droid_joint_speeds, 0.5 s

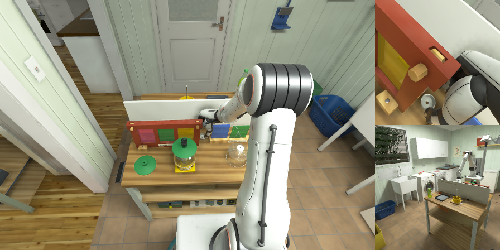R joints 6 32 113 74 23 -105, 654 36 62, -4 9 -99, 94 35 -1, 31, tips 21 30 176, 21 103 178, 9 62 106, -14 57 94, -30 55 85. Torso joints 526. Base. Camera 21 153 827, 67 -3 -74, -4 -100 0

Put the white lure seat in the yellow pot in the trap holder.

[0.01, 0.05, -0.01, 0.10, 0.01, -0.12, 0.77, 0.000, 0.000, 0.000, 0.000, 0.000, 0.000, 0.000, 0.000, 0.000, 0.000, 0.000, 0.000, 0.000, 0.000, 0.000, 0.000, 0.000, 0.000, 0.000]
